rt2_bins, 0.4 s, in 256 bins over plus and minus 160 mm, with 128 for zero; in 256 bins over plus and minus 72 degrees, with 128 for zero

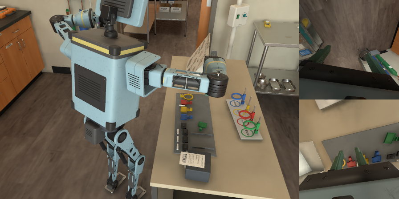R 398 -418 115, -1 -2 -100, -85 -52 2, 36. L 336 401 246, 8 22 -97, -6 97 21, 110. Base. Camera -784 -903 992, 62 50 -60, 62 -79 -1

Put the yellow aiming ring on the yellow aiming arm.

0 124 207 104 129 128 125 172 128 128 128 128 128 128 0 128 128 128
